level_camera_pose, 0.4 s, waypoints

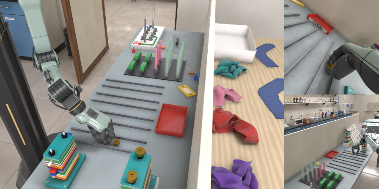R -171 710 670, 0 100 0, 97 0 -25, 17, tips 19 37 148, 31 73 150, 8 73 150, -13 52 67. Base. Camera 731, -1 59 81, 100 1 0
R457677418500600500597500475017t500500500i500500500m500500500r500500500 B500500500

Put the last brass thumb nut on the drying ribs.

R457677418500600500597500475016t499500500i500501500
